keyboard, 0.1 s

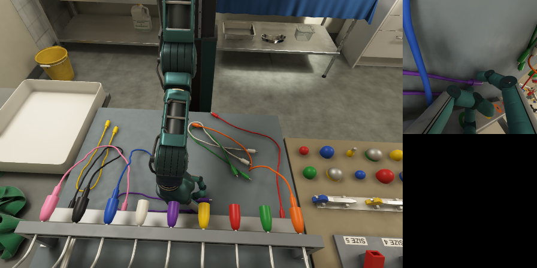R 11 657 258, 54 84 3, 84 -54 4, 34, tips 0 30 106, 19 11 152, -19 11 152. Base. Camera 1526, 2 79 61, 100 -3 0

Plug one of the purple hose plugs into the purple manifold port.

> x26 index -2 -2 -3 middle 3 -2 -4
